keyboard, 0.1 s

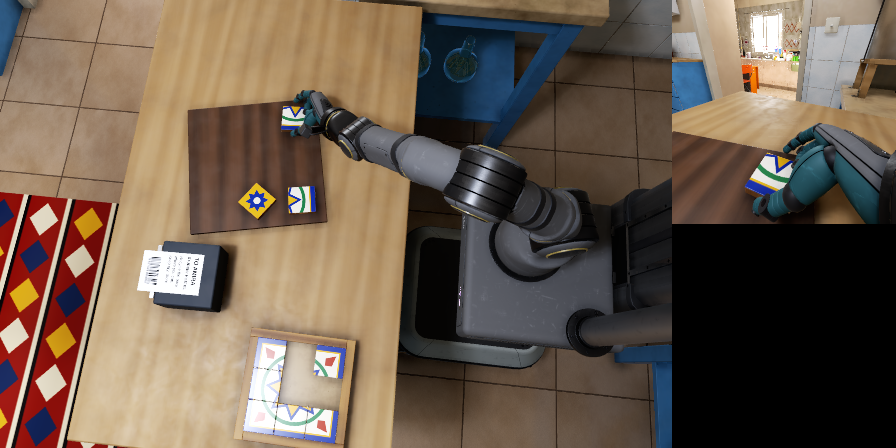R -95 1002 507, -67 75 4, 5 0 100, 44, tips 13 0 104, 13 78 105, 5 36 62. Base. Camera 1032, -1 97 26, 100 1 0

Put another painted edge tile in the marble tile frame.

> f1 x14 thumb 0 5 0 index 0 -5 0
